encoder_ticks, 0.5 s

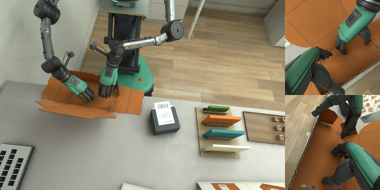R joints 56 31 -52 68 82 -66 -52, 573 -135 868, 2 -3 -100, 32 95 -2, 77, tips 15 1 124, 21 93 125, 4 93 125, -13 93 121, -27 93 108. L joints 53 19 -57 91 31 -74 50, 536 -26 910, -8 -15 -98, -99 16 5, 96, tips 15 13 123, 21 -105 124, 4 -106 125, -12 -107 122, -28 -103 103. Torso joints 299. Base. Camera 964 166 1689, -45 1 -89, -9 99 6
2688,2406,1452,2824,2977,1297,1458,77,15,1,124,21,93,125,4,93,125,-13,93,121,-27,93,108,2647,2260,1395,3084,2404,1201,2620,96,15,13,123,21,-105,124,4,-106,125,-12,-107,122,-28,-103,103,299,0,0,2048

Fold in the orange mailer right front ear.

2696,2385,1432,2787,2960,1287,1458,83,15,1,124,22,92,125,3,106,126,-12,93,121,-27,94,108,2716,2170,1417,2879,2549,1119,2504,96,14,11,124,21,-106,124,4,-106,125,-12,-107,121,-28,-104,102,298,0,0,2048
